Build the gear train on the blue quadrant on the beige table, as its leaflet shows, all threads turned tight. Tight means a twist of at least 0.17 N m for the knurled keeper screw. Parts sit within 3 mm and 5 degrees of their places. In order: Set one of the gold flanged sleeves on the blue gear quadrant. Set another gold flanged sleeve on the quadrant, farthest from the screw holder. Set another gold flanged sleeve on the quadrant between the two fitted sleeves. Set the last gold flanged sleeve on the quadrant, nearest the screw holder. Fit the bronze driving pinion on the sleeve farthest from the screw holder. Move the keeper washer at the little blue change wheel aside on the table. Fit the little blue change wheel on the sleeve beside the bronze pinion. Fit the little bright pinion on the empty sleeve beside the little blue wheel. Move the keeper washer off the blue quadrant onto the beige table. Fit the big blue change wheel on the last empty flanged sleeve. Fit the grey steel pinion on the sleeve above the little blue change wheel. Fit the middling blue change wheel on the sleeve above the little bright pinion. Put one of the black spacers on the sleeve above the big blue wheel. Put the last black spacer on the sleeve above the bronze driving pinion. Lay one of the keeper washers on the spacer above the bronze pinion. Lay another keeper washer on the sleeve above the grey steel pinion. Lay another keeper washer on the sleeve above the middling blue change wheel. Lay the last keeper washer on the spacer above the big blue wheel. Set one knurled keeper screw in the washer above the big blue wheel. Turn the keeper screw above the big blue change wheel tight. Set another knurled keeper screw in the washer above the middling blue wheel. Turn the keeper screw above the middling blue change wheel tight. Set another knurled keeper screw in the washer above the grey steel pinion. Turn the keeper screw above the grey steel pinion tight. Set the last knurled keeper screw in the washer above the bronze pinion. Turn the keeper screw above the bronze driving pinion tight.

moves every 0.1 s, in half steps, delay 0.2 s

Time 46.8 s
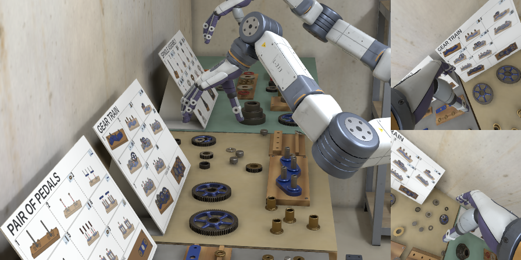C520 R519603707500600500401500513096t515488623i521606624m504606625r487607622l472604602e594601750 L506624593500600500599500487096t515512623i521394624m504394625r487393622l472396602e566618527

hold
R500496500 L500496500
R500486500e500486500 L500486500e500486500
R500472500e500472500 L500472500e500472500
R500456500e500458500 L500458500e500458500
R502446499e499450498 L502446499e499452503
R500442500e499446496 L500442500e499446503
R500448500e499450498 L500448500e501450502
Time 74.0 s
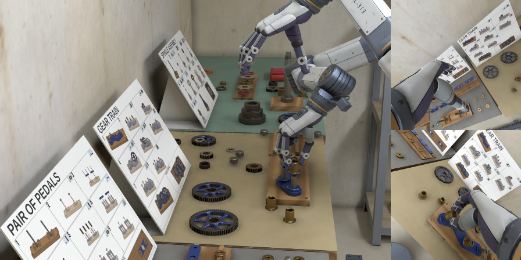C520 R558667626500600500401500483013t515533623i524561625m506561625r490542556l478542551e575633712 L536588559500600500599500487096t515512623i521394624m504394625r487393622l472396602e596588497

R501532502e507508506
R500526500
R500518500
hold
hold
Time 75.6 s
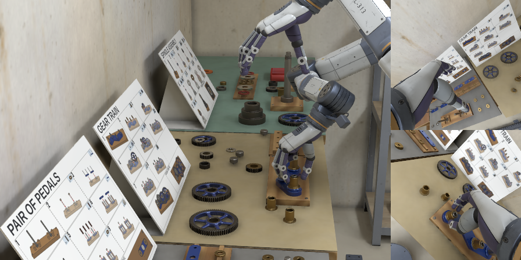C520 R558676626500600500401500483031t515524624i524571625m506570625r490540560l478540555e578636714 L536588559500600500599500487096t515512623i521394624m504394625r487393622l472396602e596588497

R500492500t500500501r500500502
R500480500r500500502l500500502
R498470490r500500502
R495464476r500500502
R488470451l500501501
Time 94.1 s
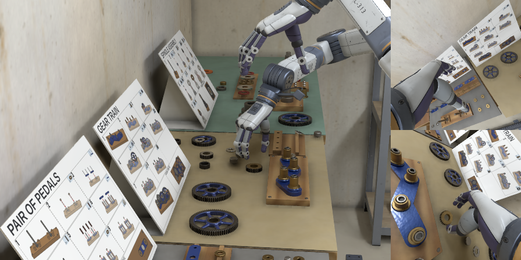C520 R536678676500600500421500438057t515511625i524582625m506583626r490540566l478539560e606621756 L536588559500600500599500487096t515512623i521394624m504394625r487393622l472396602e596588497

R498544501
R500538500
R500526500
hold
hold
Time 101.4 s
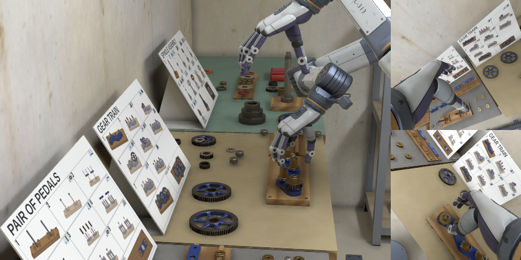C520 R558664626500600501404500473055t515512624i524582625m506582626r490540566l478539560e577635714 L536588559500600500599500487096t515512623i521394624m504394625r487393622l472396602e596588497

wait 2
Rt500499500i500501500m500499499
Rt500494501i498507501m499489496
Rt500486501i495516501m499470479
Rt500481499i494520499m500465461
Rt500483498i494515497m501477458
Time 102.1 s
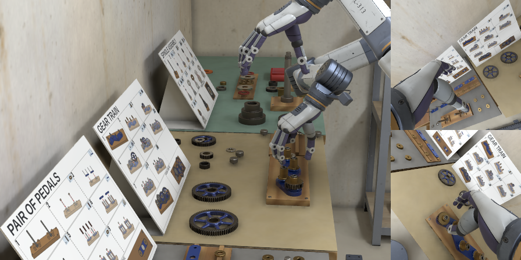C520 R558663626500600501404500473056t515510625i523584626m506578624r490540566l478539560e577634714 L536588559500600500599500487096t515512623i521394624m504394625r487393622l472396602e596588497

Rm501492476
hold
Rm500500495
hold
R495500508t500515501i499489502
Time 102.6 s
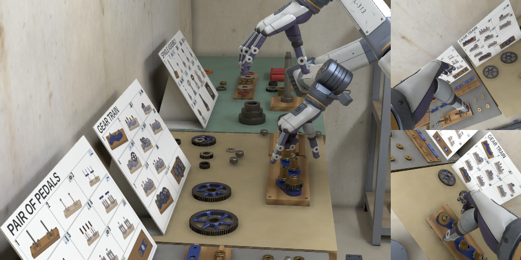C520 R558663626500600501404500473071t515488623i516606624m506543579r490540566l478539560e577634714 L536588559500600500599500487096t515512623i521394624m504394625r487393622l472396602e596588497

R487502522t500516500i499488502
R473506547t500514497i500487499
R457510574t500509491i500489492
R444510596t501512484i500488485
R437510605t501510486i501489485e550472599
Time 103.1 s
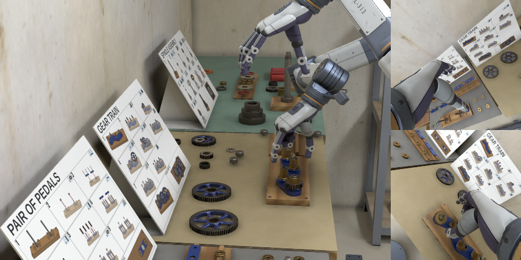C520 R555663630500600501404500473049t515504623i515592625m506543574r490540566l478539560e578633719 L536588559500600500599500487096t515512623i521394624m504394625r487393622l472396602e596588497

R437512605t499502498i500499499e551468592
R435512606t499505499i500496500m500500498r500500498l501500498
R437512605t500500499i500500499m500501500r499500500l501500500
R437510605t500505497i501494496m500500499r500500499l500500499
R437512605t501508498i502491496m500500497r500500497l500500498
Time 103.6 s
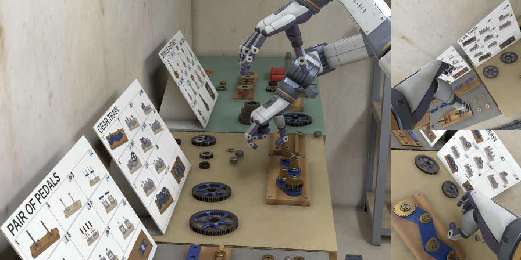C520 R541666655500600501404501473030t515516611i515579614m506544574r490540565l479539559e590627741 L536588559500600500599500487096t515512623i521394624m504394625r487393622l472396602e596588497

R437512605t501511497i502489496
R439512604t501498499i500503499m500500502r500500502l500500502
R437512607t500494500i499507500r500500502l500500502e528476530
R437512605r500500502e522476524
R437512605r500500501
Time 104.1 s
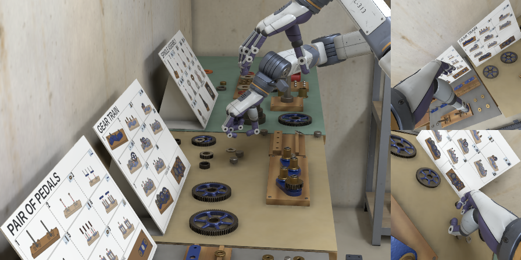C520 R526669681500600501404501473016t517525606i517569607m506544571r490540563l479539558e601622752 L536588559500600500599500487096t515512623i521394624m504394625r487393622l472396602e596588497

R437512605
R437512605
R438512602
R438516602
R443524594
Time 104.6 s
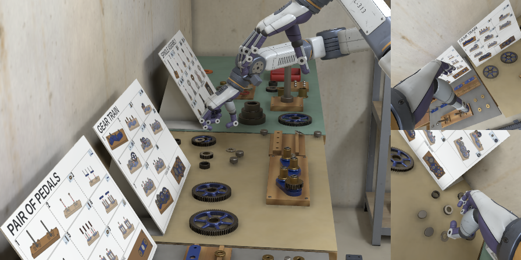C520 R510672707500600500404501473026t516519607i516576608m506544574r490540566l478539559e604618756 L536588559500600500599500487096t515512623i521394624m504394625r487393622l472396602e596588497

R453530580
R468532552
R483528530
R493520511
R497510503
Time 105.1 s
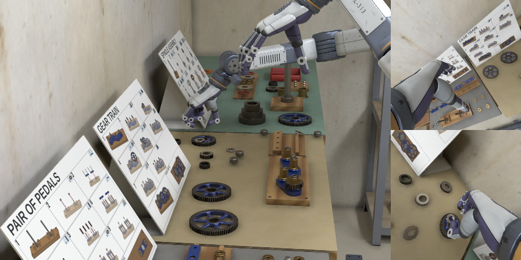C520 R498678728500600500404500473026t516519607i516576608m506544574r490540566l478539559e600620753 L536588559500600500599500487096t515512623i521394624m504394625r487393622l472396602e596588497

R498504501500500500500
hold
hold
hold
R500510500
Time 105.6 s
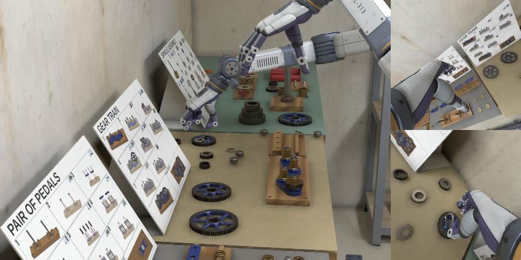C520 R497681730500600500404500473026t516519607i516576608m506544574r490540566l478539559e599621752 L536588559500600500599500487096t515512623i521394624m504394625r487393622l472396602e596588497

R500522500
R500536500
R501540502
R501536502e498508494
R501528502
R498518501
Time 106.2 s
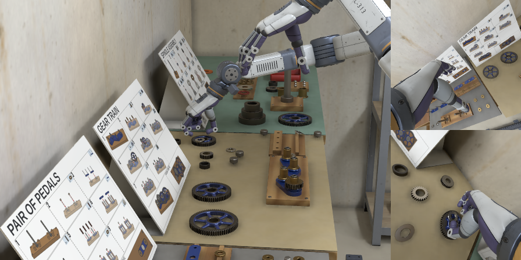C520 R497686730500600500404500473026t516519607i516576608m506544574r490540566l478539559e599623750 L536588559500600500599500487096t515512623i521394624m504394625r487393622l472396602e596588497

R499514498
hold
R500504500
Rt500499500
hold
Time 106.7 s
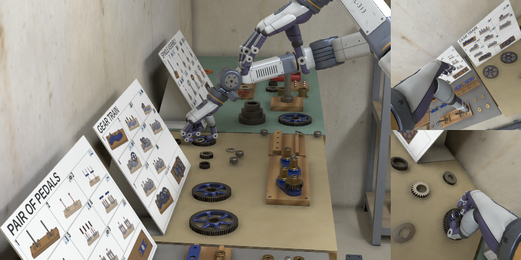C520 R497691730500600500404500473026t516519606i516576608m506544574r490540566l478539559e598625749 L537588559500600500599500487096t515512623i521394624m504394625r487393622l472396602e596588497

hold
Rt501504500i501495500
hold
Ri501495500
Ri500495500
Rt500502500i500495500
Rt500498501i500499500
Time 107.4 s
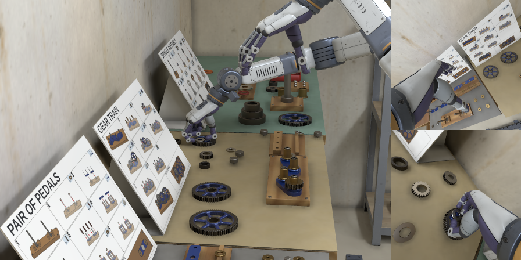C520 R497691730500600501404500473020t517522606i517570608m506544574r490540566l478539559e598625749 L537588559500600500599500487096t515512623i521394624m504394625r487393622l472396602e596588497

Rt500499500i500498499m500500499r500500499
Ri500498498m500500497r500500497l501500498
R501498502t500502500i500496499
R501492502m500500497r500500497l501500497
R500486500m500500497r500500497
R500482500t501503500i501497499m500500497l500501498
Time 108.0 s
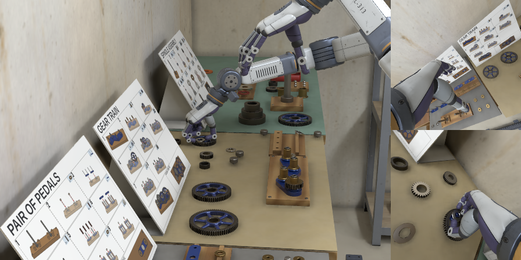C520 R497691730500600500404501473018t516522606i517568607m506544572r490540563l479539558e598625749 L536588559500600500599500487096t515512623i521394624m504394625r487393622l472396602e596588497

R502478499t500502499m500500497r500501498
R507472502t500502499m500500499l500501499
R527472505500502500500i500497499
R558478512500506500500
R586490519500510500500
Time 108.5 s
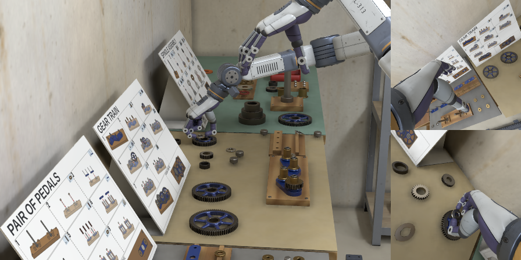C520 R497687730500600500404500473016t517524607i518566608m506544567r490541560l479540555e599623751 L536588559500600500599500487096t515512623i521394624m504394625r487393622l472396602e596588497

R598498523500510500500
R593502521498510501500
R580504515497508499500
R559506510499506498500
R537504507
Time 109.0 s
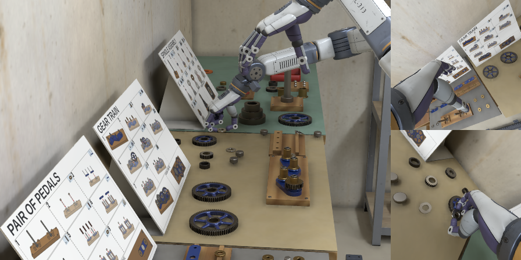C520 R516684734499600501402500480016t517524607i517567608m506544568r490541560l479540554e617619762 L537588559500600500599500487096t515512623i521394624m504394625r487393622l472396602e596588497

R519502506
R510502503
hold
hold
hold
